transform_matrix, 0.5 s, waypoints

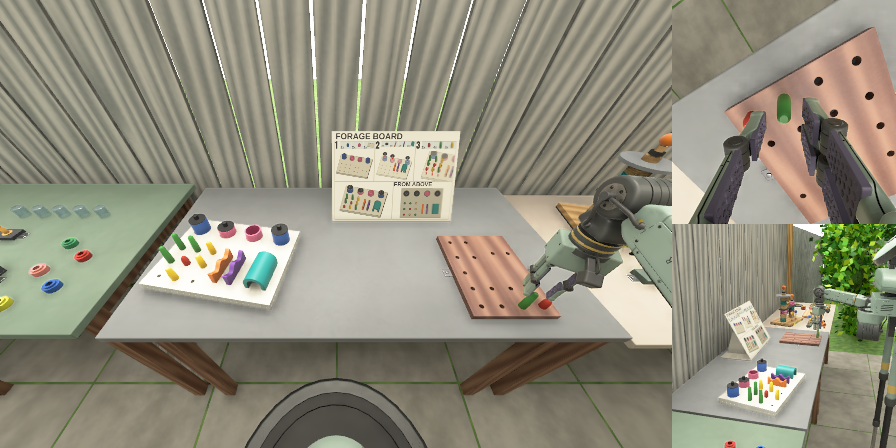R 524 -459 97, 0 0 -100, 50 87 0, 33. Base. Head 0 42. Camera 239 0 553, 74 0 -67, 0 -100 0
matrix: -0.869 0.495 -0.004 0.524 0.495 0.869 0.000 -0.459 0.003 -0.002 -1.000 0.097; gripper: 0.033
base: 0.000 0.000 0.000
head: 0.000 0.741

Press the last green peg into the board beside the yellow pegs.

matrix: -0.869 0.495 0.002 0.526 0.495 0.869 0.000 -0.459 -0.001 0.001 -1.000 0.038; gripper: 0.000
head: 0.002 0.741
